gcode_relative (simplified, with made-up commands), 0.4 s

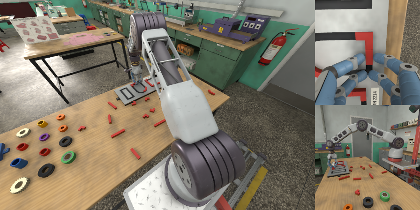R 978 -172 32, 1 2 -100, 100 3 1, 14, tips 18 -12 146, 18 19 146, -18 9 146, -18 -8 146. Base. Head -36 47. Camera 270 143 574, 55 -40 -74, -59 -81 0

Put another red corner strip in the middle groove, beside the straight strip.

G91 G1 X-0.2 Y0.1 Z17.9 A0.0 B0.0 C-0.5 S39.5
M100 (thumb) 0.0 -9.7 0.8
M100 (index) 0.0 7.5 -0.1
M100 (middle) 0.0 12.1 0.7
M100 (ring) 0.0 -13.3 0.7
